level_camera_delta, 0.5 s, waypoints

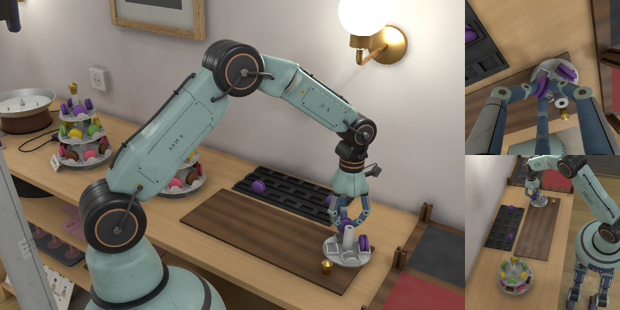R 280 726 979, 0 100 -5, 2 -5 -100, 23, tips 0 -19 147, 18 10 146, -17 10 147. Base. Camera 1656, -1 48 88, 100 1 0

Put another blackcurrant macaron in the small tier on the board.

R500527500499500500486t500504499i497497498m503497498 B500500501
